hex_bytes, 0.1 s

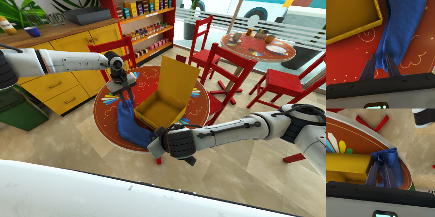R -31 478 206, -28 86 42, -75 7 -65, 17. L -200 482 421, -1 100 0, -75 0 -66, 32. Base. Head 9 52. Camera 1254, 0 78 62, 100 0 0

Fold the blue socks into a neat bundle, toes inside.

7E37FC7CE800800800DD28017C57F9800800800C0E800800800800800
